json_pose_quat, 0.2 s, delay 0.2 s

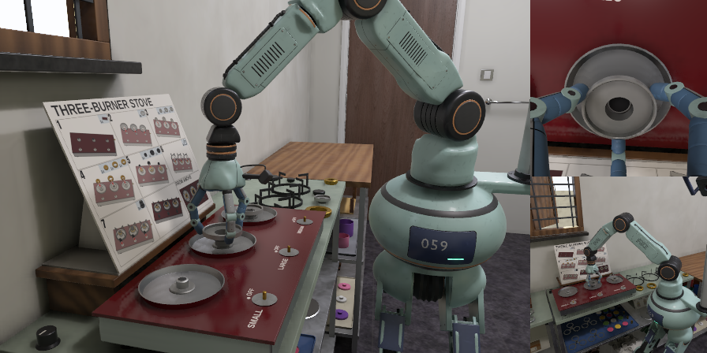R 293 -459 107, 0 -1 -100, 91 -42 1, 76, tips 0 -45 146, 40 23 146, -40 23 146. Base. Camera 1058 -166 408, -94 -25 -23, -26 97 0
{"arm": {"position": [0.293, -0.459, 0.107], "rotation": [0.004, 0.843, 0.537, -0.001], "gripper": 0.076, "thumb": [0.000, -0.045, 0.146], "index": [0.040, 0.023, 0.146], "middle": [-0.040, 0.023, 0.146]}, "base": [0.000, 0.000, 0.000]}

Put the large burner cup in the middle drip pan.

{"arm": {"position": [0.293, -0.459, 0.096], "gripper": 0.061, "thumb": [0.000, -0.032, 0.144], "index": [0.023, 0.013, 0.143], "middle": [-0.023, 0.013, 0.142]}}
